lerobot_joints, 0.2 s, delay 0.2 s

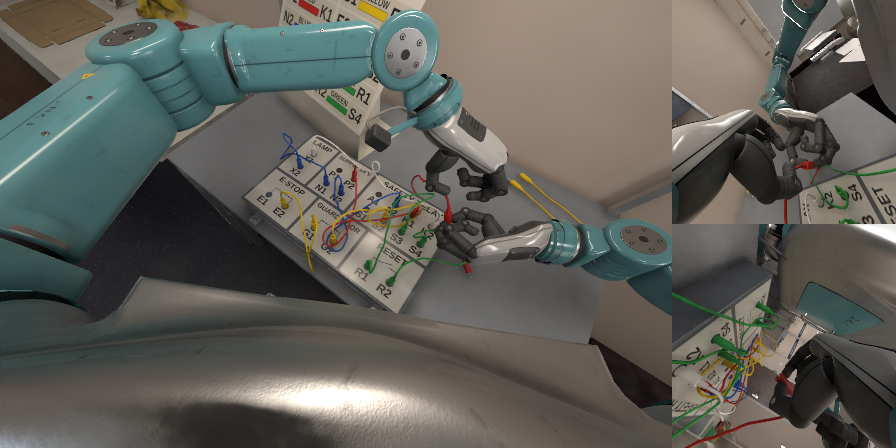R joints -5 76 -17 131 144 -36 -172, 339 -156 997, 69 67 -28, -70 72 1, 2, tips 18 34 106, 18 57 108, 6 45 65. L joints 91 8 -84 94 108 -50 -26, 349 -155 1050, -12 -20 -97, 25 94 -22, 12, tips 18 -28 106, 18 -65 108, 7 -44 75. Torso joints 319. Base. Camera 125 9 1354, 44 6 -90, 14 -99 0
{"right_j1.pos": -5.4, "right_j2.pos": 76.1, "right_j3.pos": -16.5, "right_j4.pos": 131.4, "right_j5.pos": 144.2, "right_j6.pos": -36.5, "right_j7.pos": -171.9, "right_grip.pos": 2, "right_thumb_x.pos": 17.7, "right_thumb_y.pos": 34.0, "right_thumb_z.pos": 106.1, "right_index_x.pos": 18.4, "right_index_y.pos": 57.4, "right_index_z.pos": 107.7, "right_middle_x.pos": 6.3, "right_middle_y.pos": 44.6, "right_middle_z.pos": 65.1, "left_j1.pos": 91.1, "left_j2.pos": 7.5, "left_j3.pos": -84.2, "left_j4.pos": 93.8, "left_j5.pos": 107.6, "left_j6.pos": -50.2, "left_j7.pos": -25.7, "left_grip.pos": 12, "left_thumb_x.pos": 17.6, "left_thumb_y.pos": -27.9, "left_thumb_z.pos": 106.3, "left_index_x.pos": 17.9, "left_index_y.pos": -65.5, "left_index_z.pos": 108.2, "left_middle_x.pos": 6.5, "left_middle_y.pos": -43.8, "left_middle_z.pos": 74.6, "t1.pos": 319.4, "forward.pos": 0.0, "left.pos": 0.0, "turn_left.pos": 0.0}

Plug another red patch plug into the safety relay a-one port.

{"right_j1.pos": -6.3, "right_j2.pos": 73.3, "right_j3.pos": -14.0, "right_j4.pos": 131.1, "right_j5.pos": 141.8, "right_j6.pos": -38.6, "right_j7.pos": -169.9, "right_grip.pos": 0, "right_thumb_x.pos": 17.9, "right_thumb_y.pos": 36.9, "right_thumb_z.pos": 104.9, "right_index_x.pos": 19.0, "right_index_y.pos": 54.7, "right_index_z.pos": 106.2, "right_middle_x.pos": 6.3, "right_middle_y.pos": 44.4, "right_middle_z.pos": 65.7, "left_j1.pos": 91.3, "left_j2.pos": 7.3, "left_j3.pos": -84.4, "left_j4.pos": 93.6, "left_j5.pos": 107.2, "left_j6.pos": -49.9, "left_j7.pos": -25.2, "left_grip.pos": 13, "left_thumb_x.pos": 17.7, "left_thumb_y.pos": -27.9, "left_thumb_z.pos": 106.2, "left_index_x.pos": 17.9, "left_index_y.pos": -65.4, "left_index_z.pos": 108.2, "left_middle_x.pos": 6.5, "left_middle_y.pos": -44.1, "left_middle_z.pos": 74.5, "t1.pos": 318.6, "forward.pos": 0.0, "left.pos": 0.0, "turn_left.pos": 0.0}
